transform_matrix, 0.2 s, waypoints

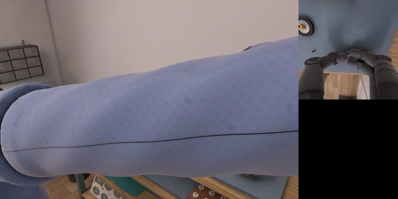R 624 -532 23, -1 1 -100, -1 -100 -1, 1, tips 0 -13 158, 15 12 160, -15 8 159. Base. Camera 29 -657 506, 69 61 -39, 65 -76 -3
matrix: 1.000 -0.014 -0.005 0.624 -0.014 -1.000 0.007 -0.532 -0.006 -0.007 -1.000 0.023; gripper: 0.001; thumb: 0.000 -0.013 0.158; index: 0.015 0.012 0.160; middle: -0.015 0.008 0.159
base: 0.000 0.000 0.000

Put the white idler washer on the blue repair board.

matrix: 1.000 -0.014 -0.006 0.624 -0.014 -1.000 0.007 -0.532 -0.006 -0.007 -1.000 0.022; gripper: 0.014; thumb: 0.000 -0.020 0.158; index: 0.015 0.019 0.160; middle: -0.015 0.019 0.160
